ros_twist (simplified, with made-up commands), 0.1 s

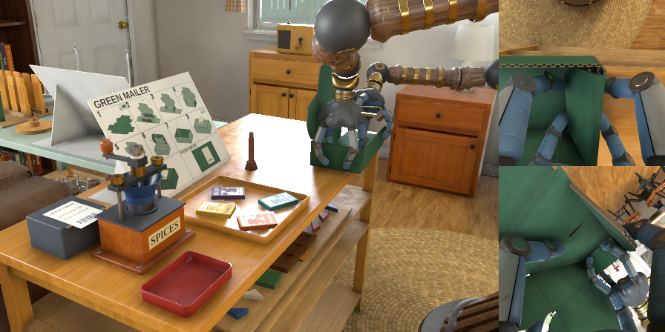R 602 -160 57, -5 84 -55, -4 55 84, 120, tips 0 -49 178, 85 0 177, 0 90 179, -90 0 178. L 590 47 33, 0 0 -100, -74 68 0, 70, tips 0 44 179, 45 0 179, 0 -45 179, -45 0 179. Base. Camera 165 1340 537, 46 -81 -37, -87 -50 0

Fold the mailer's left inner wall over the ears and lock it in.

right_twist: {linear: {x: 0.000, y: 0.000, z: 0.000}, angular: {x: 0.00, y: 0.00, z: 0.00}}
right_gripper: {position: 0.134}
right_thumb: {thumb_x: 0.000, thumb_y: 0.000, thumb_z: 0.000}
right_index: {index_x: 0.000, index_y: 0.000, index_z: 0.000}
right_middle: {middle_x: 0.000, middle_y: 0.000, middle_z: 0.000}
right_ring: {ring_x: 0.000, ring_y: 0.000, ring_z: 0.000}
left_twist: {linear: {x: 0.000, y: 0.005, z: 0.000}, angular: {x: 0.00, y: 0.00, z: 0.00}}
left_gripper: {position: 0.068}
left_thumb: {thumb_x: 0.000, thumb_y: 0.000, thumb_z: 0.000}
left_index: {index_x: 0.000, index_y: 0.000, index_z: 0.000}
left_middle: {middle_x: 0.000, middle_y: 0.000, middle_z: 0.000}
left_ring: {ring_x: 0.000, ring_y: 0.000, ring_z: 0.000}
cmd_vel: {linear: {x: 0.000, y: 0.000}, angular: {z: 0.00}}
